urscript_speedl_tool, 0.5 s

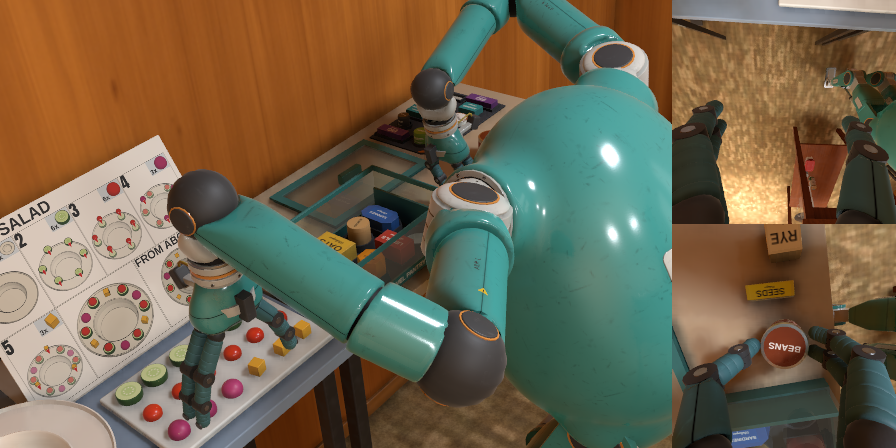R 125 908 1454, 16 98 13, 64 0 -77, 53, tips 0 -36 146, 12 35 147, -12 33 147. L -190 706 777, 1 100 0, 67 0 74, 126, tips 0 75 145, 12 -74 147, -12 -74 147. Base. Camera 960, -6 55 83, 99 12 0

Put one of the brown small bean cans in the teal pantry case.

speedl(in_tool([0.000, 0.000, 0.002, 0.00, 0.00, 0.00]), a=5) # right
rq_move(195) # right
set_thumb([0.000, 0.042, -0.011]) # right
set_index([0.000, -0.033, -0.008]) # right
set_middle([0.000, -0.030, -0.007]) # right
speedl(in_tool([0.000, 0.000, 0.000, 0.00, 0.00, 0.00]), a=5) # left
rq_move(0) # left
set_thumb([0.000, 0.000, 0.000]) # left
set_index([0.000, 0.000, 0.000]) # left
set_middle([0.000, 0.000, 0.000]) # left
set_base([0.000, 0.000, 0.000])
